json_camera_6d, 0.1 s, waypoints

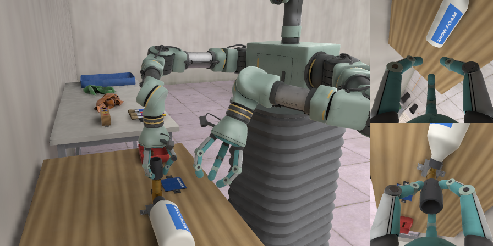R -89 148 991, 2 95 31, -100 4 -8, 35, tips 0 -26 145, 23 12 146, -21 13 145. L 64 128 773, -40 91 1, 15 6 99, 42, tips 0 29 146, 25 -14 147, -25 -14 147. Base. Camera 1433, -1 -95 -31
{"right": {"position": [-0.089, 0.148, 0.991], "rotation": [0.085, 0.309, -0.947, -0.996, 0.041, -0.076], "gripper": 0.035, "thumb": [0.000, -0.026, 0.145], "index": [0.023, 0.012, 0.146], "middle": [-0.021, 0.013, 0.145]}, "left": {"position": [0.064, 0.128, 0.773], "rotation": [-0.901, -0.400, 0.165, 0.154, 0.061, 0.986], "gripper": 0.042, "thumb": [0.000, 0.029, 0.146], "index": [0.025, -0.014, 0.147], "middle": [-0.025, -0.014, 0.147]}, "base": [0.000, 0.000, 0.000]}

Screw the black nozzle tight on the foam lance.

{"right": {"position": [-0.089, 0.148, 0.991], "rotation": [-0.509, 0.276, -0.815, -0.861, -0.143, 0.489], "gripper": 0.020, "thumb": [0.000, 0.003, 0.129], "index": [-0.015, -0.008, 0.119], "middle": [0.014, -0.009, 0.119]}, "left": {"position": [0.064, 0.129, 0.772], "rotation": [-0.901, -0.400, 0.165, 0.154, 0.061, 0.986], "gripper": 0.043, "thumb": [0.000, 0.029, 0.146], "index": [0.025, -0.014, 0.147], "middle": [-0.025, -0.015, 0.147]}, "base": [0.000, 0.000, 0.000]}
